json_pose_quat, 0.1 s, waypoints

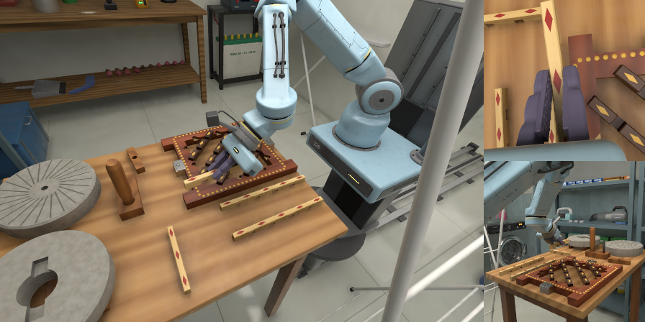R 621 58 109, 76 5 -65, 7 -100 1, 11. Base. Camera 755 413 492, -36 -63 -68, -89 45 6
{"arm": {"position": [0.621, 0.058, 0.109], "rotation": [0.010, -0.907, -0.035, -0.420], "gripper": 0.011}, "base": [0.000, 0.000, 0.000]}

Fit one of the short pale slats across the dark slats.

{"arm": {"position": [0.599, 0.010, 0.106], "rotation": [-0.104, -0.883, 0.202, -0.410], "gripper": 0.000}}
